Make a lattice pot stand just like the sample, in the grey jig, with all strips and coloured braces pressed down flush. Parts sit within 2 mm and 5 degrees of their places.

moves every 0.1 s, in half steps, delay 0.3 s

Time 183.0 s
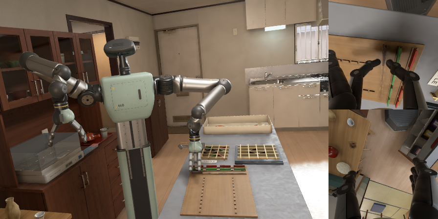C512 R381580536500600501597500523126t500425645i523574647m500574647r477574647e330489588 L528655595497599488521513597011t500516645i523398629m500486647r477398630e582556648

L501508502t500495500m500505500
Lm500505500
L499500502t500495500m500506500
Lt500495500m500506500
Lt500496498m500507497
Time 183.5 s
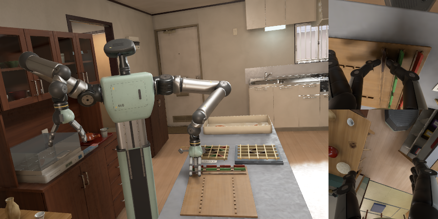C512 R381580536500600501597500523126t500425645i523574647m500574647r477574647e330489588 L528662595497599489521512597007t500513645i523398629m500489647r477398630e581558646

Lt500489494i500504503m500518490r500502502
L499498502t500482490i500506505m500528482r500505504
L499486502t500480489i500506505m500530481r500508506
L503472503i500506505r500507506
L516456510500504500500i500506505r500506505
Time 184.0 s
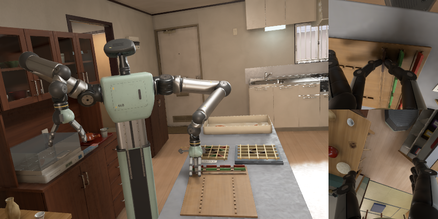C512 R381580536500600501597500523126t500425645i523574647m500574647r477574647e330489588 L528662595497599489521512597001t500510645i523400631m500492647r477399631e581558646

L532450517500508500500i500507505r500507504
L564462533500514500500i500507505
L594482547500520500500
L610494554500524500500i500504503r500498499
L616498559500526500500
